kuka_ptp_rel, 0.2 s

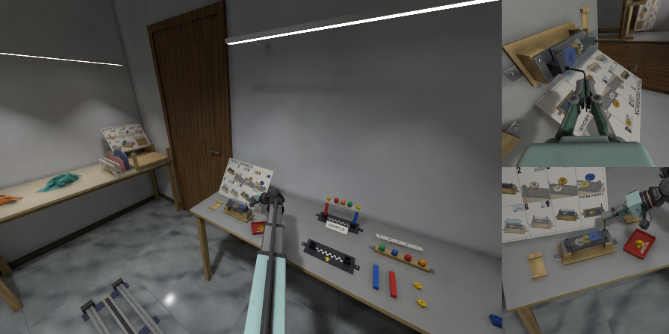R joints 68 90 125 125 57 -60 18, 516 -701 133, 86 -19 -47, 46 -10 88, 2. Torso joints 506. Camera 5 92 771, 49 -77 -40, -84 -54 0

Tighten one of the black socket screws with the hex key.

PTP_REL {A1 -1.21, A2 -0.02, A3 -11.0, A4 -11.0, A5 -3.58, A6 6.82, A7 6.04}
GRIP(0.0)
